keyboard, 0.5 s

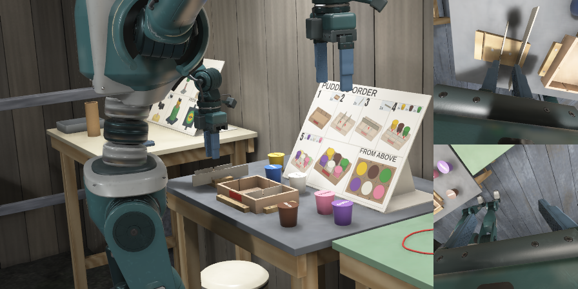R 201 192 1303, 0 100 0, 21 0 -98, 110. L -40 480 1978, 0 100 -1, 50 -1 -87, 24. Base. Camera 1367, -1 22 97, 100 6 0

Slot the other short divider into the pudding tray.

L> a4 f6 w8
